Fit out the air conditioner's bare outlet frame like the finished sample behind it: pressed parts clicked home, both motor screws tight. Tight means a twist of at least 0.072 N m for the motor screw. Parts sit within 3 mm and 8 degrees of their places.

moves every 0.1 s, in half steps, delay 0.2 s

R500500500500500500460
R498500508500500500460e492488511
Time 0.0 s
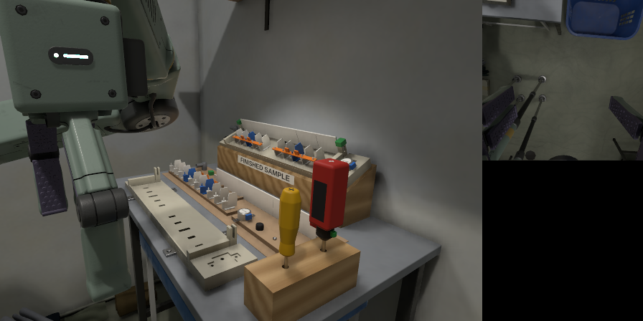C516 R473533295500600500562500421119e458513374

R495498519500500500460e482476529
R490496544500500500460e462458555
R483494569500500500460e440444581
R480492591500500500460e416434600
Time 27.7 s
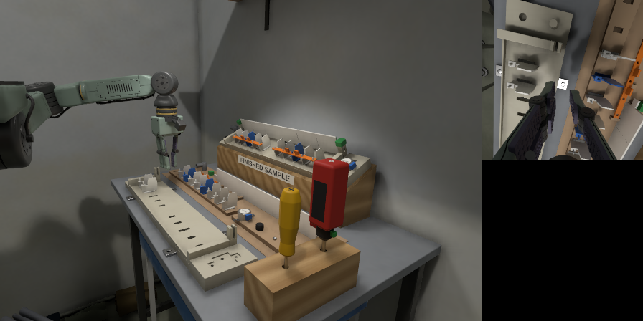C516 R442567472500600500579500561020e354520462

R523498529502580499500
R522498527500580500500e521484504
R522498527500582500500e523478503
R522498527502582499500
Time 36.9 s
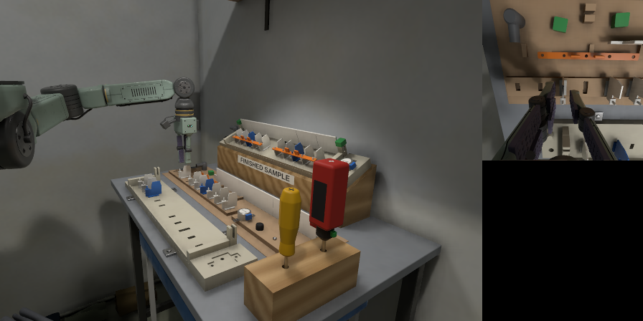C516 R449571498500600500556500417020e366520465

R500516500
R500530500
R499534498
R499526498
R499516498
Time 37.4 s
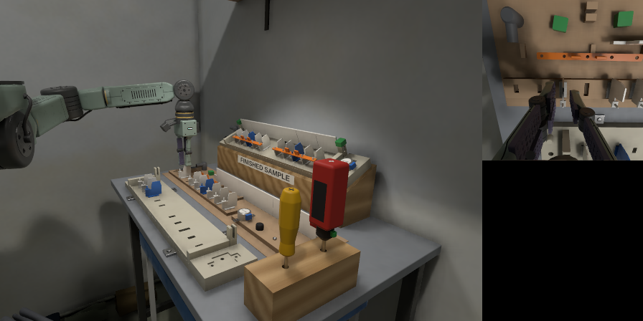C516 R449575498500600500556500417020e365523466

hold
hold
R500500500500500500480
hold
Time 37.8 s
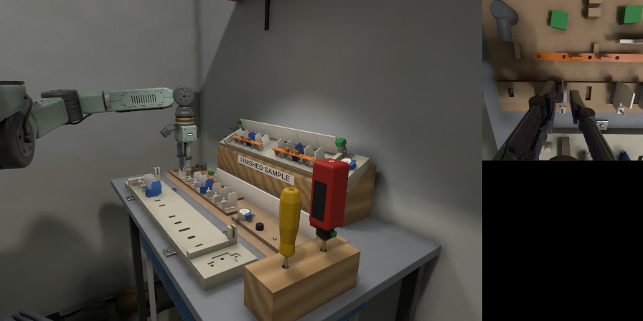C516 R449578497500600500556500417020e365524466

hold
hold
hold
hold
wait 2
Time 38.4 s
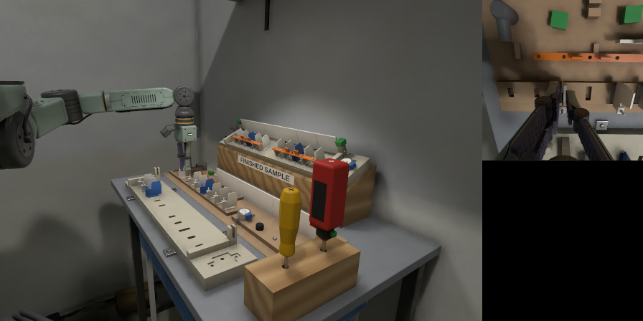C516 R449578497500600500556500417002e365524466

hold
hold
hold
hold
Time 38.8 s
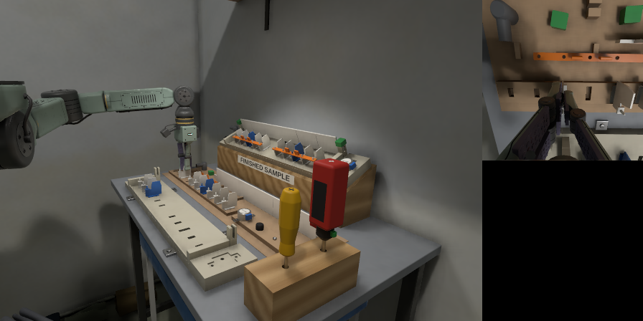C516 R449578497500600500556500417001e365524466

R500484500
R501466497
R498440485
R495424466
R490424437
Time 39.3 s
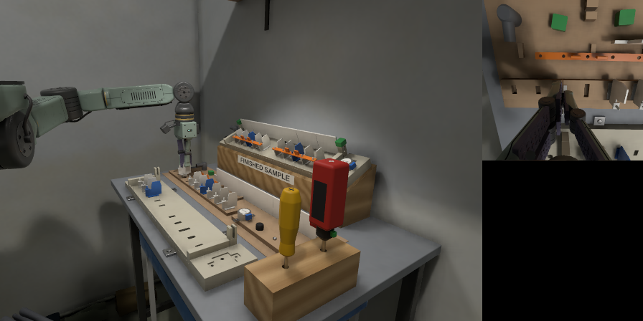C516 R449572496500600500556500417001e365520465

R487440411
R486464393
R485480387
R483494383
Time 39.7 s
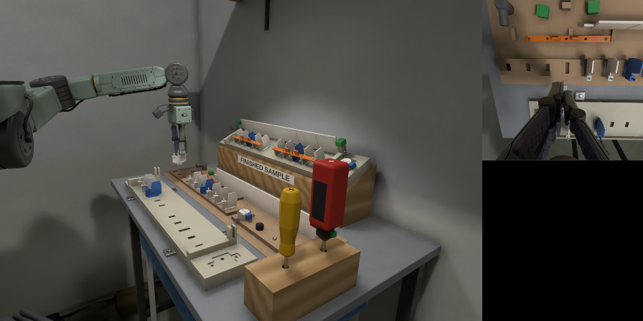C516 R446558477500600501556501417001e359513463

R482502382
R484516385
R485528387497502499500
R487548407
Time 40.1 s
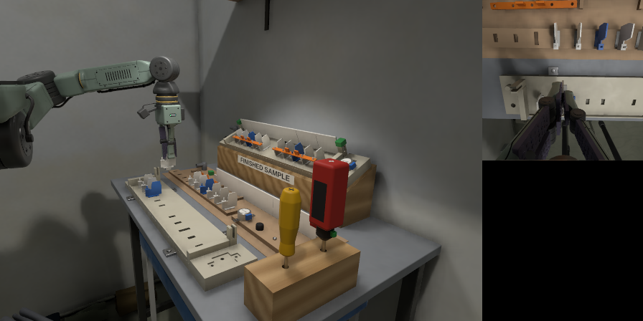C516 R443560453500600501556501417001e354512460

R489562431e498516501
R495560459
R499544482
R500522496
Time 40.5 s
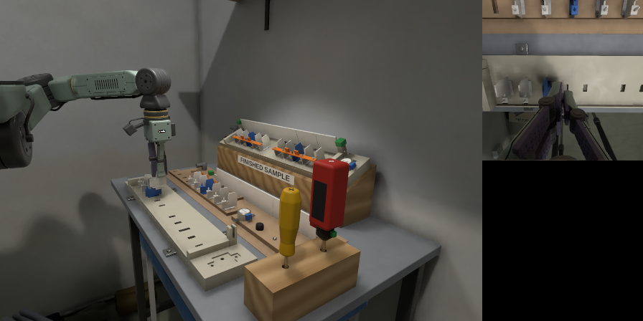C516 R441570441500600501555501417001e353514461

hold
hold
hold
R500508500
R500516500
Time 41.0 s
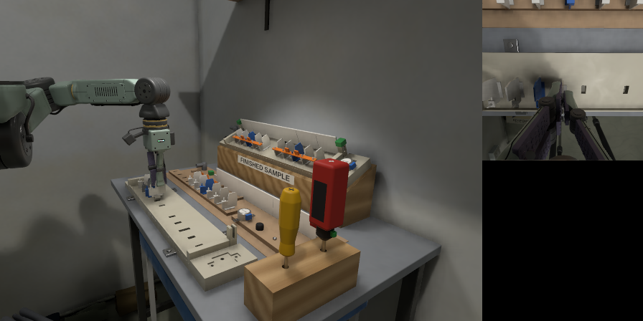C516 R441572441500600500555500417001e353516461

R500522500
R500522500
R500520500
R500518500
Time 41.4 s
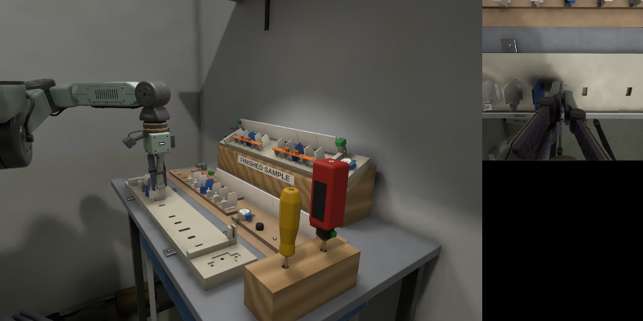C516 R441576441500600500555500417001e353518461

R500518500
hold
hold
hold
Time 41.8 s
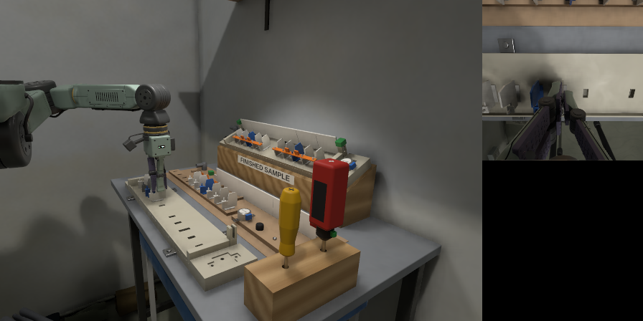C516 R441577441500600500555500417001e353518461

R500510500
R500502500
R500498500
R500494500
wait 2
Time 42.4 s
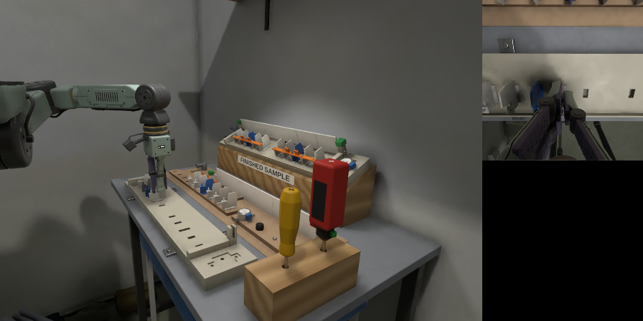C516 R441576441500600500555500417001e353518461

hold
R500496500
R500498500498500501510
hold
R500500500
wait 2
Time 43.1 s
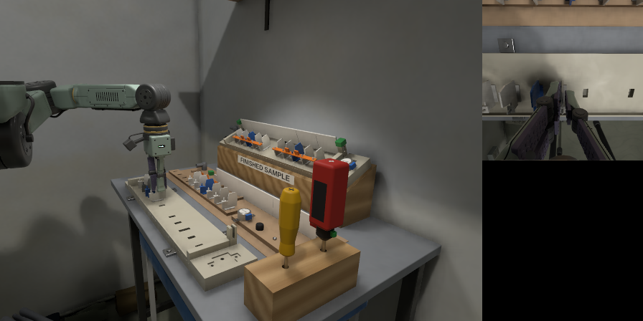C516 R441576441500600500555500417014e353518461

hold
R500488500
R501474502
R504464511
R511462524500500500504
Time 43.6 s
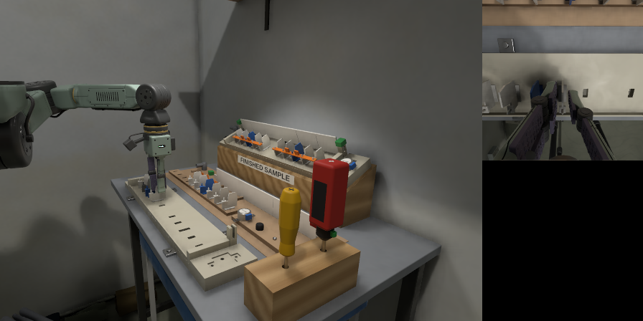C516 R441575441500600500555500417016e353517461

R527470549
R540484572
R548492590
R551494595
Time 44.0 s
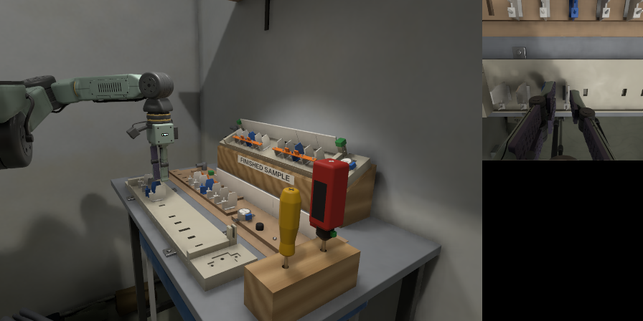C516 R445568448500600500555499417020e357515462

R555494598
R554498596
R545506580
R535514567
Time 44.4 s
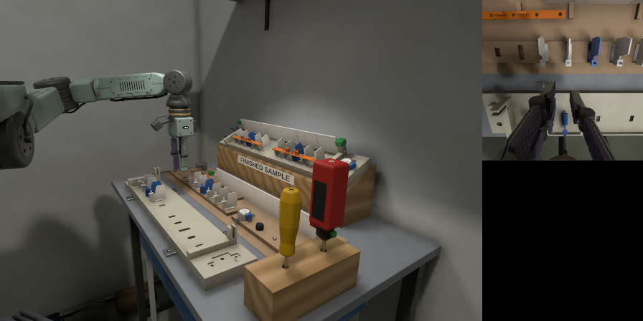C516 R455567467500600499555499417020e367516465

R521522541
R509524516
R502518503
R500506500502498499500
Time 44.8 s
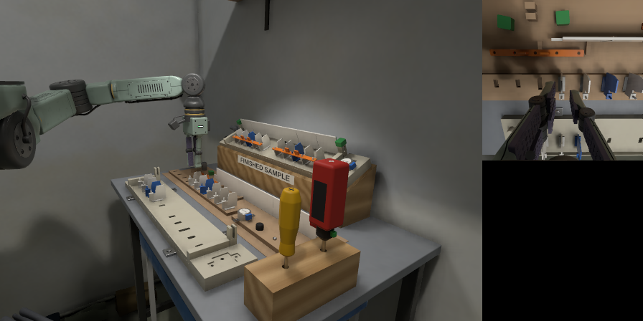C516 R462570479500600499555499417020e373518466

R500500500
hold
R500502500
R500514500
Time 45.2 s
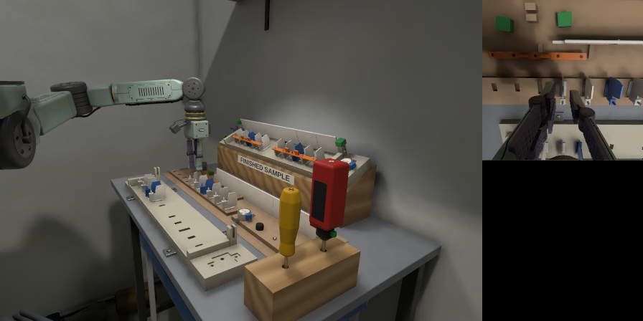C516 R462571479500600500556500417020e372518466

R500526500
R500530500
R500526500
R499516498
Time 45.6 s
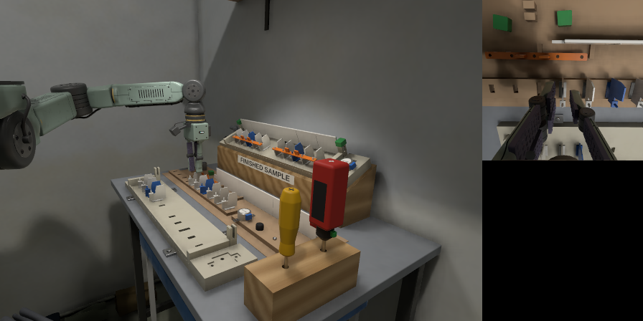C516 R462575479500600500556500417020e372520467

hold
R500500500
R500500500500502500480
hold
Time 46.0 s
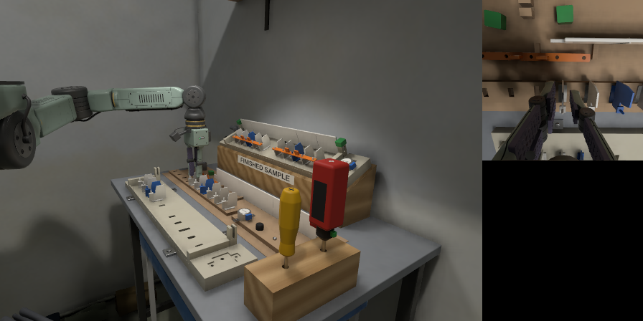C516 R462577479500600500556500417020e372521467

hold
hold
hold
hold
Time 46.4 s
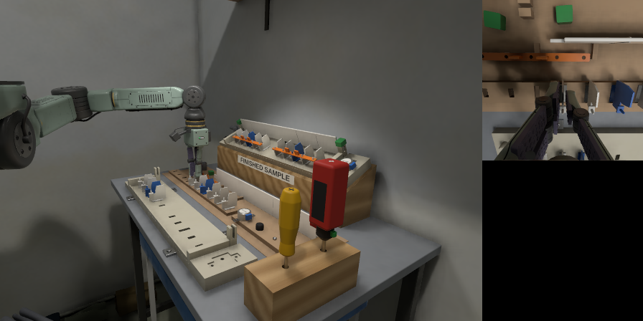C516 R462577479500600500555500417002e372521467

hold
hold
hold
hold
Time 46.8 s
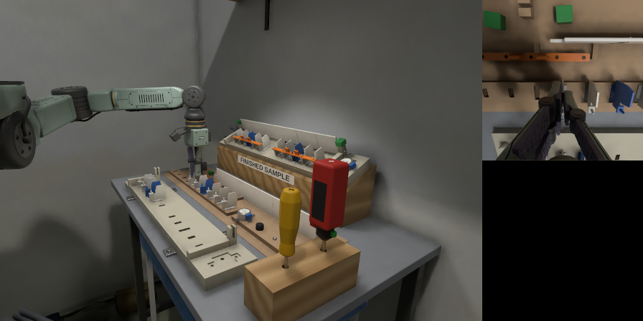C516 R462577479500600500555500417001e372521467

R500488500
R502474499
R497450490
R492434477
R484432454
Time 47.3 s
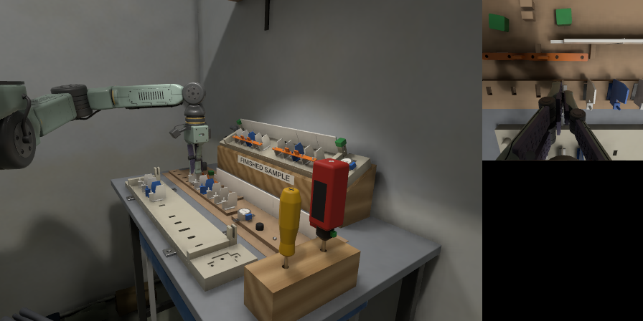C516 R462572478500600500555500417001e372519466

R477444430
R472464413
R470480405
R466492398
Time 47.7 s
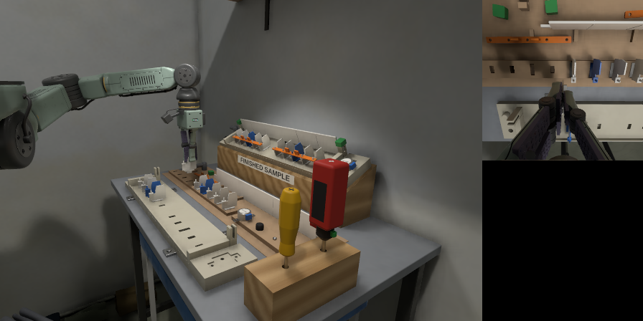C516 R457560463501600501555500417001e368512464

R466502398
R468514401
R471526406
R476544424e495504498
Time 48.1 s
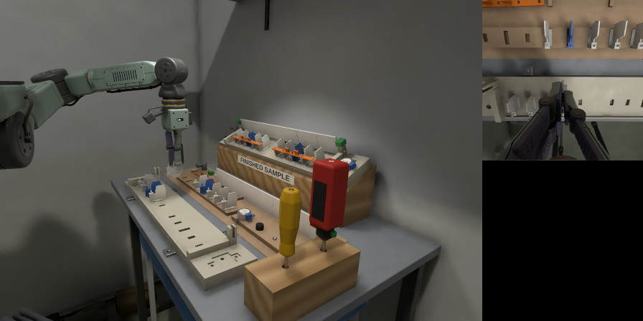C516 R451560445501600501555500417001e363510463

R483554445
R491550471
R496536489
R499518498
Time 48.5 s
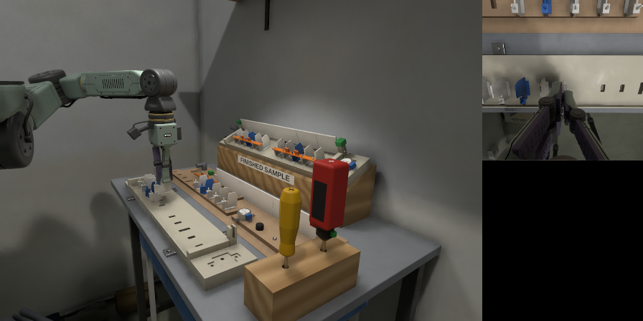C516 R447570433500600500555500417001e362512463

R500506500
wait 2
R500508500
R498516501
R498520501
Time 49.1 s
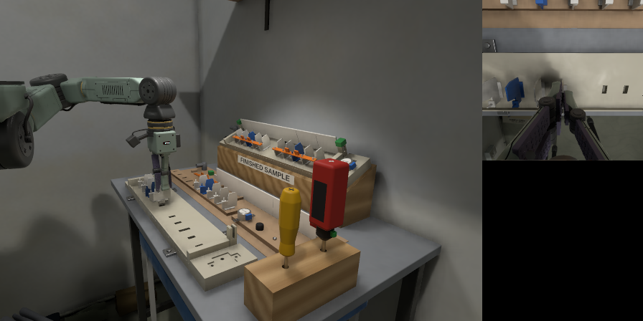C516 R447572433500600500555500417001e362514463

R500522500
R500520500
R500518500
R501518502
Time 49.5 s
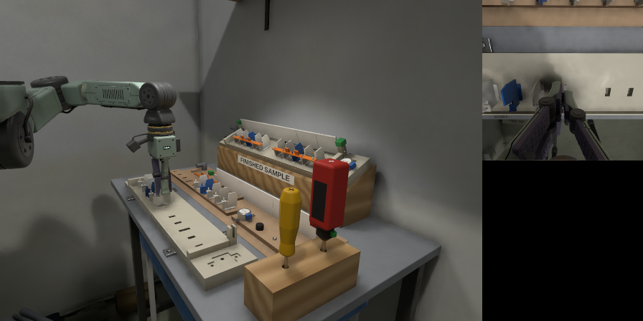C516 R447576433500600500555500417001e362515464

hold
hold
hold
R500510500
R500502500
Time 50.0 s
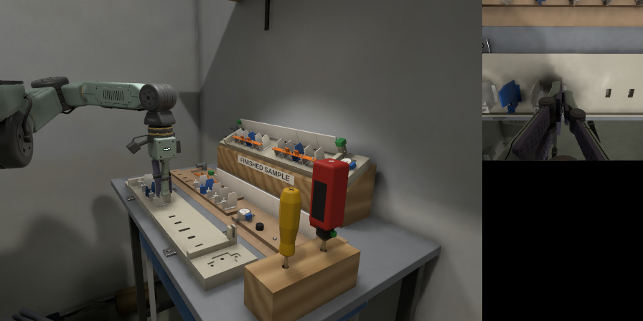C516 R447576433500600500555500417001e362515464

R501498502
R501494502
hold
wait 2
R501496502
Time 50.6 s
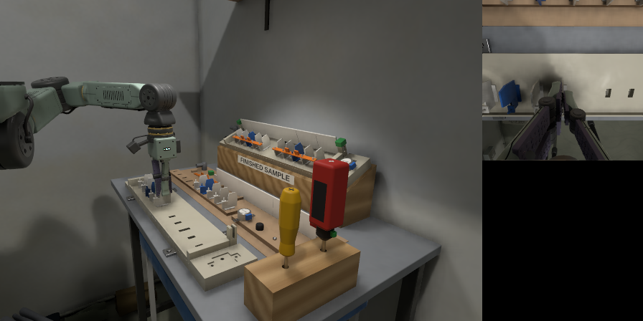C516 R447576433500600500555500417001e362515463

R501498502500500500510
hold
R500500500
hold
hold
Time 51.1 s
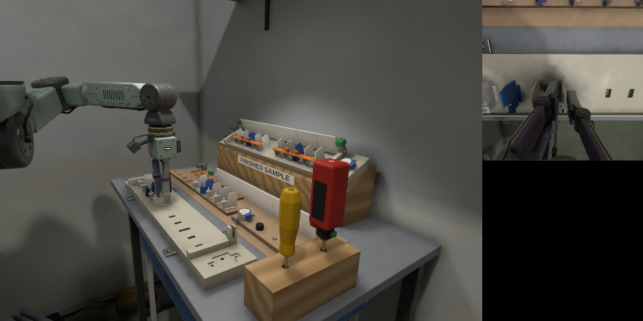C516 R447576433500600500555500417016e362515464

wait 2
R500488500
R501474502
R506464510
R513466523500500500504
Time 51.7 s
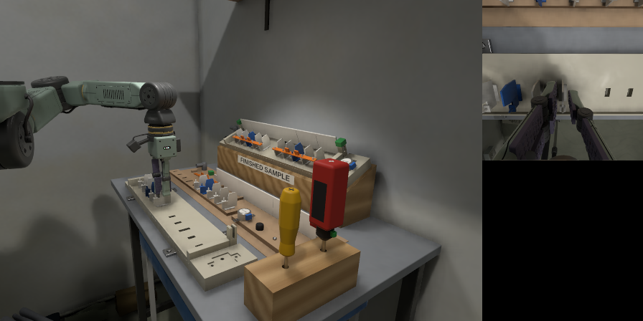C516 R447573433500600500555500417016e362514463

R527474549
R543484572
R551492588
R554494593
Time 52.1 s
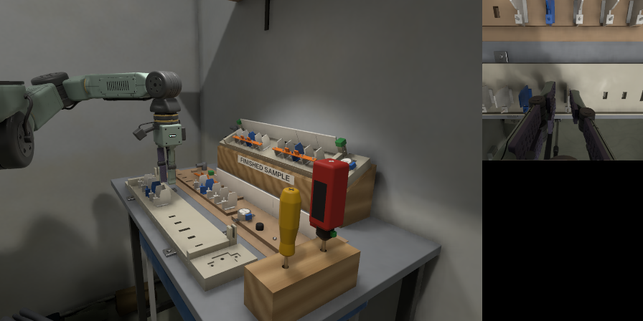C516 R452568442500600499555499417020e364513464

R555494595
R553496592503498501500
R548506581
R535514563
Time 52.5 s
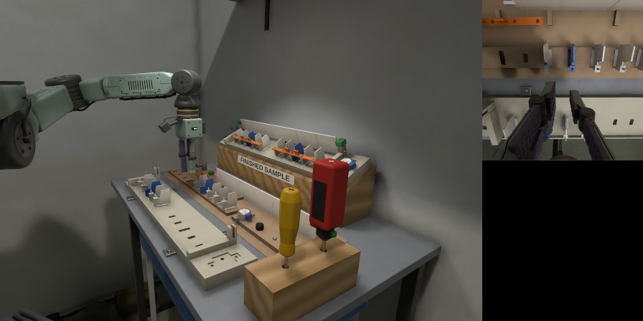C516 R463567461500600499556499417020e373514465

R520522537
R509524516
R504518503
hold
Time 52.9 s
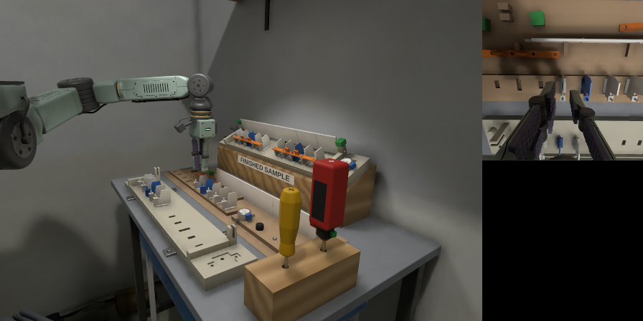C516 R468571469499600500556500417020e378516466

hold
hold
R500514500
R500526500
R499532498
